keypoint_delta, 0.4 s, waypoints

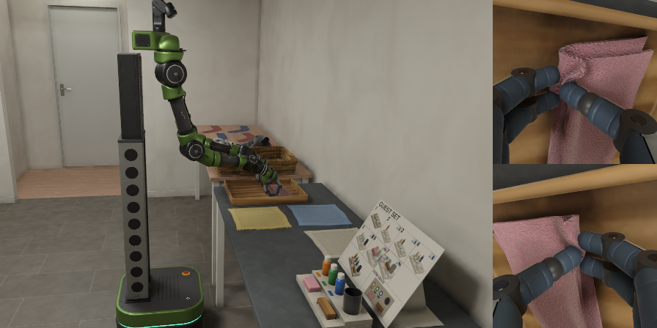R 181 796 2172, 36 93 7, -93 37 -7, 0, tips 0 -3 142, 12 11 145, -12 11 144. L 147 793 2367, 37 93 7, 89 -37 25, 0, tips 0 -3 142, 12 -20 146, -12 -20 146. Base. Camera 1632, 1 28 96, 100 -3 0

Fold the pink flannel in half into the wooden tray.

R500500500535486502466513497t500474504i500517501m500517502 L500500500531487509469513492t500530504i500492501m500492501 B500500500
